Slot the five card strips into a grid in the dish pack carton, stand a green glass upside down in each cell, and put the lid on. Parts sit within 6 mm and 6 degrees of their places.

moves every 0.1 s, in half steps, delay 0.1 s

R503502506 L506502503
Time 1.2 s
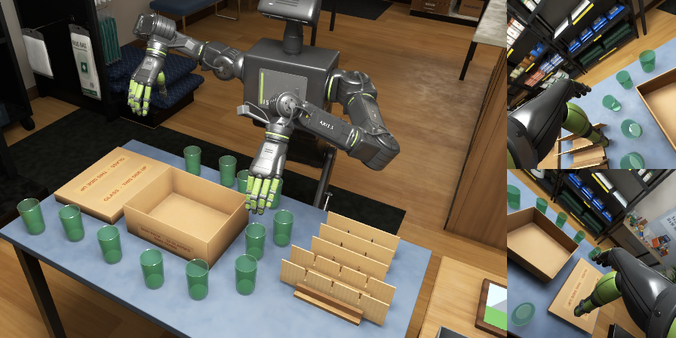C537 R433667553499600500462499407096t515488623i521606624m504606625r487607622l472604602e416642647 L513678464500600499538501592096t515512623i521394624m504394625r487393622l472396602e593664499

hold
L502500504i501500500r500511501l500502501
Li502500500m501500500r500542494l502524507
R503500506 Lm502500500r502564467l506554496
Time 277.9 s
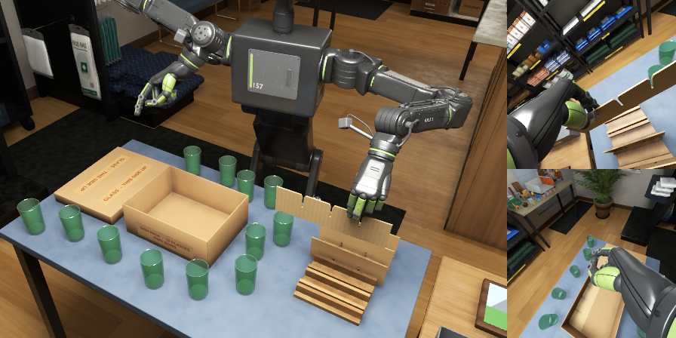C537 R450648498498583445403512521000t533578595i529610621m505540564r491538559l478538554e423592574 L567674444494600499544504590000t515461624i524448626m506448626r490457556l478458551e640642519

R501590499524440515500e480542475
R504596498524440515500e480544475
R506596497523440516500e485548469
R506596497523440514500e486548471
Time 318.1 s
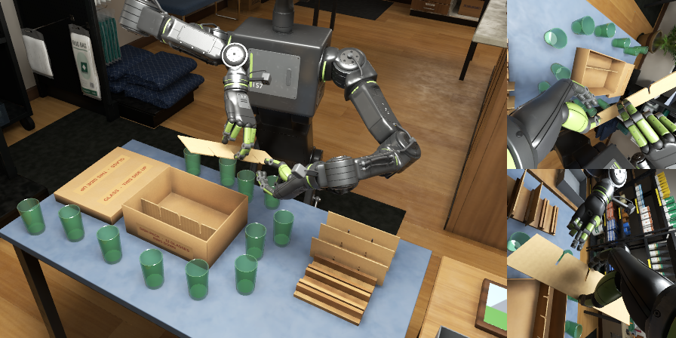C537 R496661489465592480551501414061t515508625i523583626m506585625r490541558l478541553e432599555 L515669478443501582536410525020t515471625i524436625m507436625r490460566l478461559e606666501

R500502503
hold
hold
L495502509499502501500
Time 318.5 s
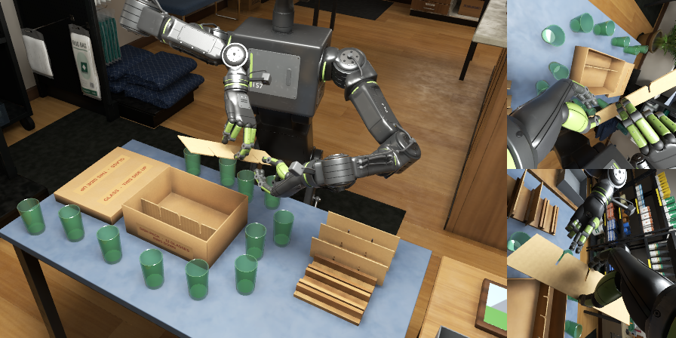C537 R496661489465592480551501414061t515508625i523583626m506585625r490541558l478541553e432599555 L515669479443501582536410525020t515471625i524436625m507436625r490460566l478461559e607666502

L489504512497506500500
L485506516497508500500e459492483
L482506519494508500500
L484504523496506502500
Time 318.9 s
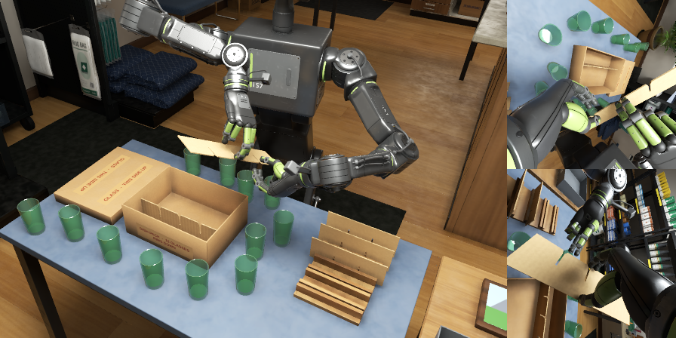C537 R496661489465592480551501414061t515508625i523583626m506585625r490541558l478541553e432599555 L513670481447502585537410525020t515471625i524436625m507436625r490460566l478461559e605666501

L485502524
L489502523
L491502521499500499500t500493500i500505500m500505500
L495502514
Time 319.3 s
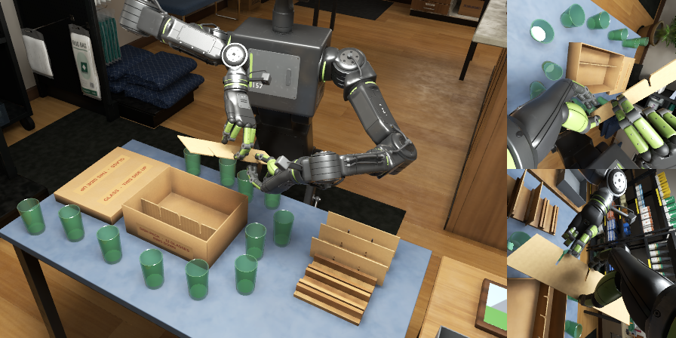C537 R496661489465592480551501414061t515508625i523583626m506585625r490541558l478541553e432599555 L510670485449503586538411525019t515470625i524436625m507436625r490460566l478461559e604667501

L497502509t500494500i500505500m500505500
Lt500494500i500505500m500505500
Lt500495500i500505500m500505500
Lt500494500i500506500m500505500
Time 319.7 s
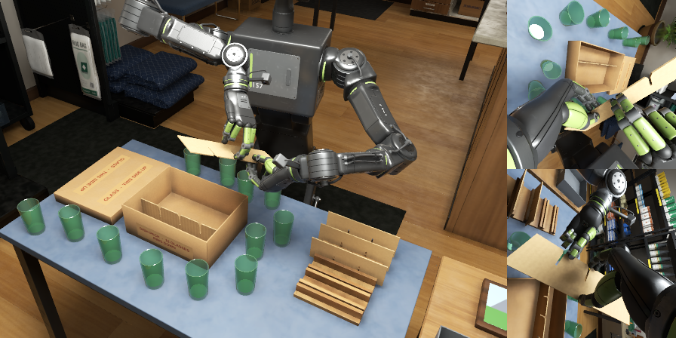C537 R496661489465592480551501414061t515508625i523583626m506585625r490541558l478541553e432599555 L509671486449503586538411526005t515462625i524443626m507443625r490460566l478461559e604667501

Li500506500m500505500
Lt500496498i500502499m500501499
Lt501491497i499503498m499503498r500500499
Lt502485494i498505497m499504497r500500497l501499498
